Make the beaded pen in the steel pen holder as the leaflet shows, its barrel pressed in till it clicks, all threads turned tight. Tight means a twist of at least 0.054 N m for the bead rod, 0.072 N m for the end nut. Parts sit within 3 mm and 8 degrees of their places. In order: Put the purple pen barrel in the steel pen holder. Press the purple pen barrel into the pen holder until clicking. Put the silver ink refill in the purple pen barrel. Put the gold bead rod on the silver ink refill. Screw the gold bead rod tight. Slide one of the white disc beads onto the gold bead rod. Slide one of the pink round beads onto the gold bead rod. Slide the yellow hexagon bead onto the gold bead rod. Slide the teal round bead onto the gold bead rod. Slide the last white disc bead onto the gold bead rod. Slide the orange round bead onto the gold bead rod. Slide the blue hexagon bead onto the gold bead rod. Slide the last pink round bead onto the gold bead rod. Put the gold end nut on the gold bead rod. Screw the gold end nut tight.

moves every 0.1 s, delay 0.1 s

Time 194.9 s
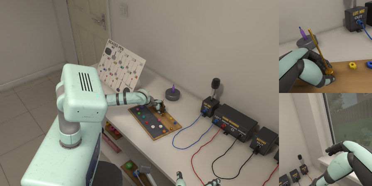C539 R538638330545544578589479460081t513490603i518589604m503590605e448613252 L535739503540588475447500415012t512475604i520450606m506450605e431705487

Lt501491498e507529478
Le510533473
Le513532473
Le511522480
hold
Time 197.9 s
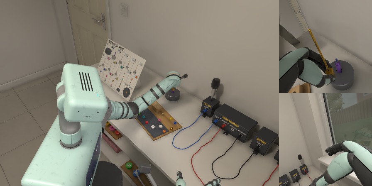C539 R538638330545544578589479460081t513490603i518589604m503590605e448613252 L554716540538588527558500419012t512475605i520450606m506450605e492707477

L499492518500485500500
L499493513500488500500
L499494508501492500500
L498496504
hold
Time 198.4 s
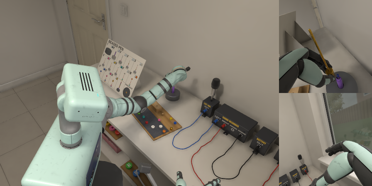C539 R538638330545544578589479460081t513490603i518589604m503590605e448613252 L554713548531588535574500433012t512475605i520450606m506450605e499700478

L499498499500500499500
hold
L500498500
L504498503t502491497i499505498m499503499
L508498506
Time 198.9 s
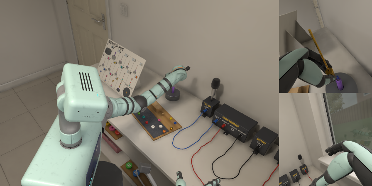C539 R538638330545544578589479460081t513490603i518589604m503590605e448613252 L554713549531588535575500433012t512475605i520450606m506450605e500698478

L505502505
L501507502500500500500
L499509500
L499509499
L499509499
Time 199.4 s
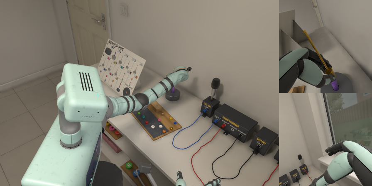C539 R538638330545544578589479460081t513490603i518589604m503590605e448613252 L557717551531588535575500433011t513474604i520450605m505450605e500697478

L499508499
L499505499t500492498i499506498
hold
L498501499
hold
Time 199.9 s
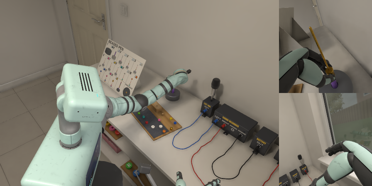C539 R538638330545544578589479460081t513490603i518589604m503590605e448613252 L557720550531588535575500433012t514474604i520450605m505451605e500698478

hold
L498501501499512500500t499490497e484507509
L497501502499525500500t498489497i499507498
L496501503499539500500
L497498504500550500500t500490497m500504498
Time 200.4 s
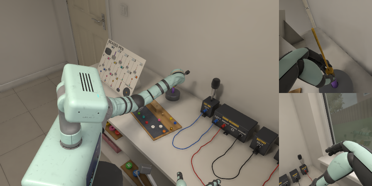C539 R538638330545544578589479461081t513490603i518589604m503590605e448613252 L556721551539589525555500417011t512473604i520449606m505450605e487703484

L497498504500555500500t501490497e446492528
L498498504500554500500t501493498i499505498m500503499
L499498503500544499500t500498500i499502500m500501500
L500497502500530499500t500501500i499500500m500499500
L500497500500506499500t499501500i500499500
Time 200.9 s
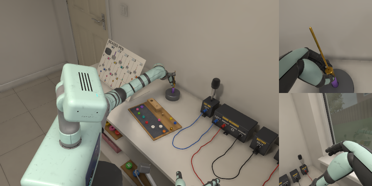C539 R538638330545544578589479460081t513490603i518589604m503590605e448613252 L556721552544589486470499405012t512474604i521449606m505450605e470697494

L500497497500482499500t500502500i500498500m500498500
L499498495500463500500t500502500i500498500m500497500
L499498495500450500500
L500497496501444500500t500500499
L502496495501445500500t501497500i500505499m501503500
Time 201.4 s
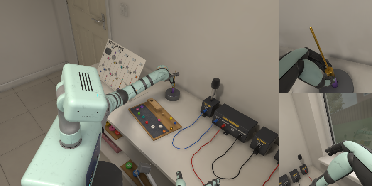C539 R538638330545544578589479460081t513490603i518589604m503590605e448613252 L556721551545589510523499403018t512477604i520446606m505446605e481702487

L503496496501455500500t501495500i500507499m501505500
L502496497501470501500
L499497498501494500500t501500500i499501500m500501499
L497497500501518500500t501496499i499501499m499504498
L496498502500537500500t501492497i499504498m499506497e454510521
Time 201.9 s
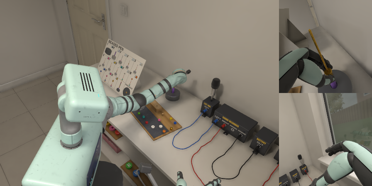C539 R539638330545544578589479461081t513490603i518589604m503590605e448613252 L557721551536588531566500425013t512475604i520450606m506448606e493700482

L497498502500549500500t501490497i499505498e442502528
L498498502500555500500
L498497502499555500500t500492498i499504499m500504499
L499497502500545499500t500498500i500501500m500501500
L499497502500530498500t499502500i500500499m500500499
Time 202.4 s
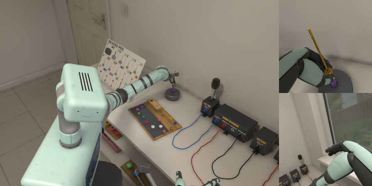C539 R538638330545544578589479460081t513490603i518589604m503590605e448613252 L557721551545589490480499402012t514473604i520450605m505449605e470697494

L499496500500505499500i500499500m500499500
L499497498500481500500t500502500i500498500m500498500
L498498496500463500500
L499499495500451500500t500501500
L500498496500445500500t500499500
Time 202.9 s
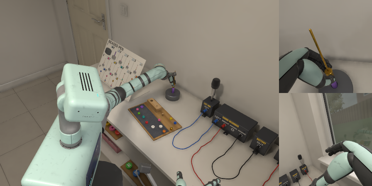C539 R538638330545544578589479460081t513490603i518589604m503590605e448613252 L556721551547589500502499400017t513476604i521448605m505447605e475700491

L502497496501445500500t500497500i499503500m501503500
L502497496501455500500t500495500i500505500m501505500
L501497496501470501500i500505500m500505500
L499497498501494501500t500499500i500501500m500501499
L497498500500518500500t501496499i499502499m499504498
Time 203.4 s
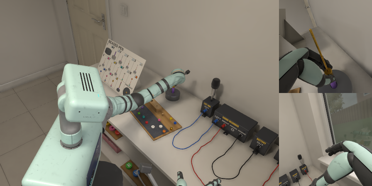C539 R539638330545544578589479460081t513490603i518589604m503590605e448613252 L557721551533588533571500429013t513474605i521450606m506448607e495698481

L496498502499537500500t501492498i498504498m499506497
L497498503500549500500t501489497i499506498e443501527
L498498502500555500500m500505498
L498498502500555500500t500492498i499504499
L499497502500545499500t499498500i499501500m500502500
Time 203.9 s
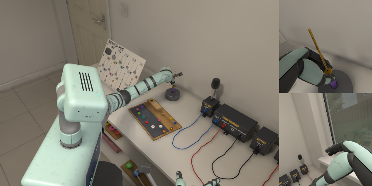C539 R538638330545544578589479460081t513490603i518589604m503590605e448613252 L557721551546589499498500400011t514473604i520451605m505449605e471697493

L499497502500530499500t499502500i499499500m499500500
L499497500500505499500t499502500i500499500m500499500
L498497498500482500500t499502500i500498500m500498500
L498499496500463500500t500502500i500497500m500497500
L499499495500450500500t500502500
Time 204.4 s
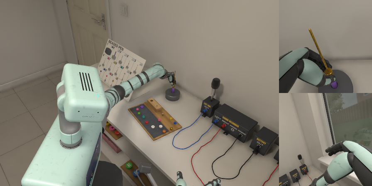C539 R538638330545544578589479460081t513490603i518589604m503590605e448613252 L557721551545589492484499401016t514476605i520448606m505447606e470697493

L501498496500445500500t500501500
L502497496501446500500t499495500i500505500m501503500
L502497496501455500500t499494500i500507500m501505500
L501497496501470501500t499493500i500507500m501506500
L499497498500494501500t500497499i500505499m500501499
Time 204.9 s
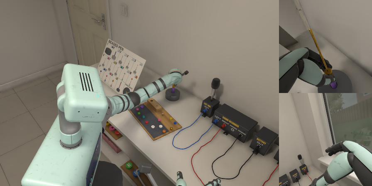C539 R539638330545544578589479460081t513490603i518589604m503590605e448613252 L557721551535588531567499426013t513474605i520451606m506448606e496697482

L497498500500518500500t501494498m499503498
L496499502500537500500t502490497i499505498m499506497e452508522
L496499502500550500500t501487496i498506497m500506497
L497498502499555500500m500505498
L498497502499554500500
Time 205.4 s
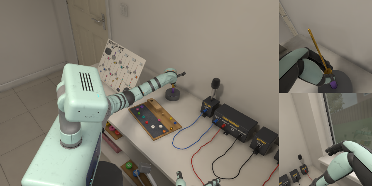C539 R538638330545544578589479460081t513490603i518589604m503590605e448613252 L557721551546589509519500402010t514473605i520452606m505449605e474698492

L498497502500545499500
L498497502501532499500m500506498
L499496501501517499500
L498497500500506499500
L498497500
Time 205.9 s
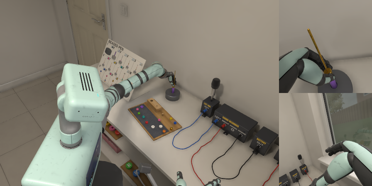C539 R539638330545544578589479460081t513490603i518589604m503590605e448613252 L557721551543589481460500408010t514473605i520452605m505448605e468694495

hold
Lt499492497i499505498m500504498
Lt500497499i500502499m500501499
Lt500501500i500499500m500499500
Li500499500m500499500
Lt500501500i500498500m500498500
Lt500502500i500498500m500497500
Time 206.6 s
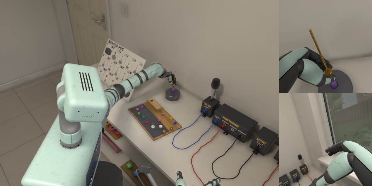C539 R538638330545544578589479460081t513490603i518589604m503590605e448613252 L557721551543588481460500409015t514475605i520449606m506446605e469694495

Lt500503500i499497500m500497500
Lm500499500
Lt500501500i500497500
Lt499500500
L499498499500498500500t499499500
L498498498500488500500
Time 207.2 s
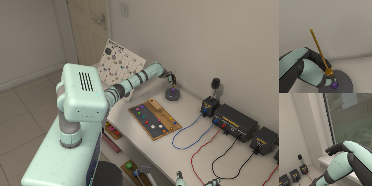C539 R538638330545544578589479460081t513490603i518589604m503590605e448613252 L557721552543588481460500408020t514478605i520445606m506445605e469694495

L498498497500476500500
L499498496500462500500
L500498496500451500500t499500500
L500497496500445500500
L501497496501446500500t499496500i500504500m500502501
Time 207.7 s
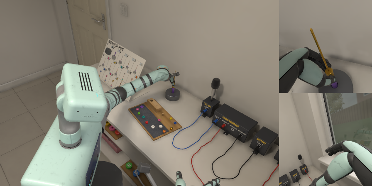C539 R538638330545544578589479460081t513490603i518589604m503590605e448613252 L556721551546588510523499403019t513477605i520445606m506445605e479699490

L501497496501456501500t500494500i500506500m500505501
L501497496500470501500t500498500i500506500m500505500
L499498498500494501500i500507499m500507499
L497498500500518500500t501495499i500502499m500503499
L496498502500537500500t501491498i499503499m499504498e451507522
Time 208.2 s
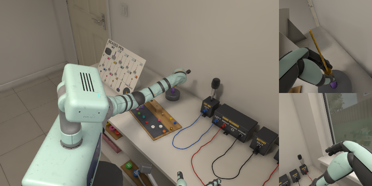C539 R539638330545544578589479461081t513490603i518589604m503590605e448613252 L557721551535588531566500425013t512475605i521451606m506449606e491698484

L497499503500550500500t501486496i499504498m499505497
L497499502500556500500t500485495i499505498
L498498502500555500500t499489497i499503499m500504499
L498497503500544499500t499498500i499501500m500502500
L498497502500529498500t499502501i499500500m500501500
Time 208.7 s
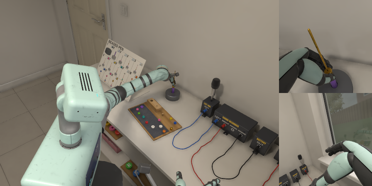C539 R538638330545544578589479460081t513490603i518589604m503590605e448613252 L557721551545589491480500402011t514473605i520450606m505448606e468694495

L499497500500506499500t500503500i500499500m500499500
L498498498500483500500t500503500i500499500m500498500
L498498496499463500500t500503500i500498500m500497500
L499498496500450500500t500503500i500497500m500496500
L501498496501445500500i500497500m500498500
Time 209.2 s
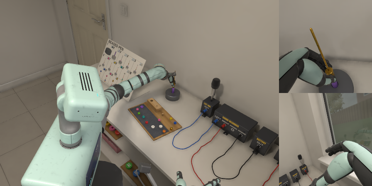C539 R538638330545544578589479460081t513490603i518589604m503590605e448613252 L556721551546589500503499400018t514478605i520448606m505446606e473696493

L502496496501446500500t499492499i500505499m500505499
L502496496501455500500t499491499
L501497496501470501500t499492499i500506499m500506499
L499498498500494501500t500497499i500502500m500501500
L497499500500518500500t501493498i499502499m500503499
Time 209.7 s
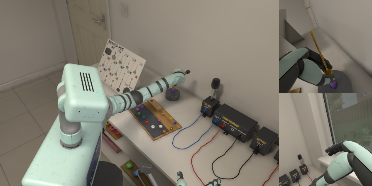C539 R539638330545544578589479460081t513490603i518589604m503590605e448613252 L557720551533588533571500429012t512474605i521450605m505448606e494696484

L496499502500538500500t502490497i498504499m500505498e450505523
L496499503499550500500t502487496i498505498m500506497
L497499503499555500500t501487496
L499498502500555500500t500490498i499504499m500503499
L499497502500545499500t499497500i500502500m500501500
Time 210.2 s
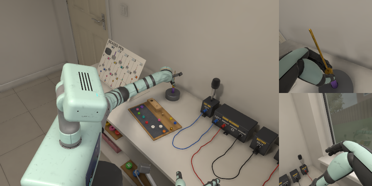C539 R538638330545544578589479460081t513490603i518589604m503590605e448613252 L557721551546589499499499400011t514473605i520450605m506449605e469694495

L499497502500530499500t499501500i500501500m500500501
L499497500500506499500t499502500i500499500m500499500
L499498498500482499500t499502500i500498500m500498500
L498499496500463500500t500502500i500497500m500497500
L499498495500451500500t500503500m500497500
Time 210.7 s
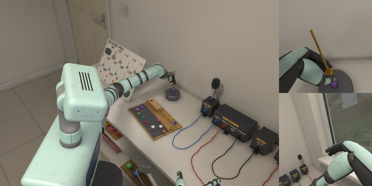C539 R538638330545544578589479460081t513490603i518589604m503590605e448613252 L556721551546589492484499401016t514476605i520448606m506447605e468693495

L501497496501445500500
L502497496501446500500t499493499i500505499m500504499
L502497496501456500500t499491499i500507499m500506500
L501497496501470501500t499494499
L498497498500494501500i500501500m499500500
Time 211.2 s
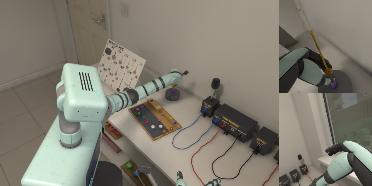C539 R539638330545544578589479460081t513490603i518589604m503590605e448613252 L557721551535588532567500426013t512474605i520450606m506448606e494695484

L497498500500518500500t502493498i499502499m499503498
L496499502500537500500t502489497i499504498m499505497e451504523
L496499503499550500500t502487496i499505498m500506497
L497498503499555500500t500487496m500504498
L498497502500555500500t499491497i499503499m500503499
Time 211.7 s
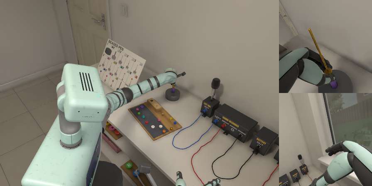C539 R538638330545544578589479460081t513490603i518589604m503590605e448613252 L557721551545589508519499402011t515473605i520451605m505449604e471694494

L499497502500545499500t499497500i500501500m500501500
L499497502500530498500t499502500i499500500m499500500
L498497500501506499500t500502500i500499500m500499500
L498497498500482500500t500502500i500498500m500498500
L498498496499463500500t500502500i500498500m500497500
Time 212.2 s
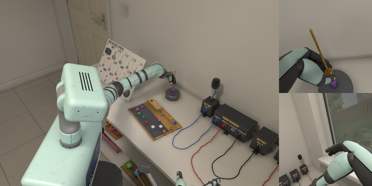C539 R538638330545544578589479460081t513490603i518589604m503590605e448613252 L556721551544589487471500404015t515475605i520449606m505447605e466691497

L499498496500451500500t500502500
L501497496501445500500i500499499m500500499
L502497496501446500500t498495500i500504500m501502501
L502497496501455500500t498493499i500505500m501504500
L501497496501470501500t499498499
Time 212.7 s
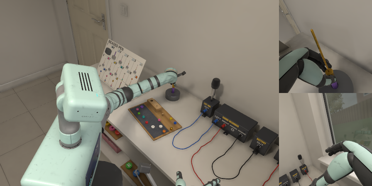C539 R539638330545544578589479460081t513490603i518589604m503590605e448613252 L557721551539588527558499419016t513476605i520449605m505446605e489695487

L499498498501494501500i500506500m500505500
L497498501500518500500t501494499i499502499m500502499
L496498502499538500500t501490498i499503498m500503498e451501524
L496499502500550500500t501485496i498504498m499504498
L497499502500555500500
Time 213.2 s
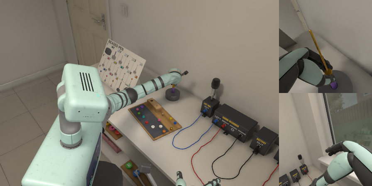C539 R538638330545544578589479461081t513490603i518589604m503590605e448613252 L557721551543588518539500408012t513474605i520451605m506449604e476694493

L498498502500555500500t499487496m500503499
L499497503500545499500i499507498
L499497503500532499500t498490497i499508497m500505498
L499497501500517499500
L499497500500506499500
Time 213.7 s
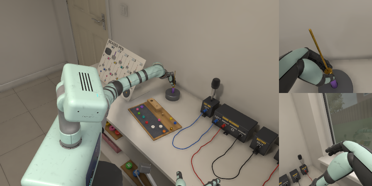C539 R538638330545544578589479460081t513490603i518589604m503590605e448613252 L557721551543589482462500408011t513473605i520451606m505449605e466689498

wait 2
Lt499491497i499504498m500503499
Lt500497500i500502500m500501500
Lt500501500i500499500m500499500
Lt500501500m500499500
Lt500502500i500498500m500498500
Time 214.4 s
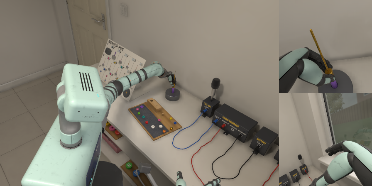C539 R538638330545544578589479460081t513490603i518589604m503590605e448613252 L557721552543588481460500408014t513475605i521449606m505448605e466689498

Lt500502500i500498500m500497500
Lt500502500i500497500
Li500497500m500499500
Li499497500
Lt500500499
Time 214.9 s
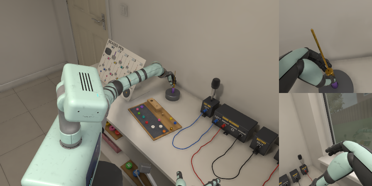C539 R538638330545544578589479460081t513490603i518589604m503590605e448613252 L556721552543588481460500408020t513477605i521445606m505445605e466689498

L499498499500498500500
L498498498500488500500
L498498497500476500500m500499500
L499498496500462500500
L499499496500451500500
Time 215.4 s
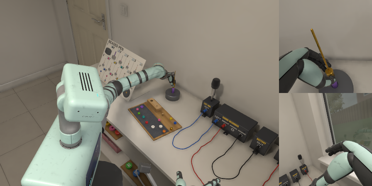C539 R538638330545544578589479460081t513490603i518589604m503590605e448613252 L556721551546588496493499400020t513477604i520444606m505445605e467690497

L501498496501445500500
L502497496501446500500t500498500i500504499m500502500
L502496496501456500500t500496500i500506499m500504500
L501497496500470501500i500505500m500504500
L498498497500494501500t500501500i500504500m500504500
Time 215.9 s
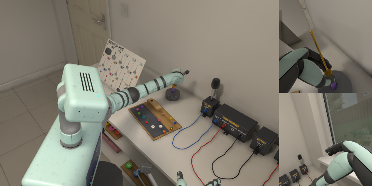C539 R539638330545544578589479460081t513490603i518589604m503590605e448613252 L557721551534588533570500429015t513475604i520449605m505447605e492693486

L496498500500518500500i500504500m500501500
L496499502500537500500t500497499i500501499
L497499502499550500500t500491498i499501499m500502499
L498499502499556500500t501487497i499502499m500504498
L498498502500554500500t500492498m500503499
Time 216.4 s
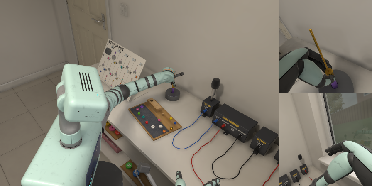C539 R538638330545544578589479460081t513490603i518589604m503590605e448613252 L557721551546589503508499400012t514474604i520449605m505449605e470692496

L499497502500544499500t500499500i500502500m500501500
L499497502500530498500t499503500i500501499m500499500
L499497500500506499500t499504500i500500499m500499500e498495502
L498497498500482500500m500499500
L498498496500463500500m500499500
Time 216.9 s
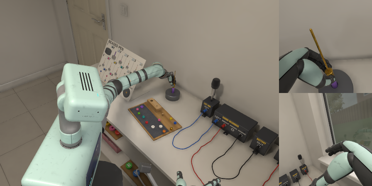C539 R538638330545544578589479460081t513490603i518589604m503590605e448613252 L556721551545589489477499403017t513477604i520448605m505447605e465688498

L499498495500450500500t500499500
L501497496501445500500i500501500
L502497497501446500500t500498500i500499500m500503500
L502497496501456500500t500496500m500505500
L501497496501470500500t500500501m500505500
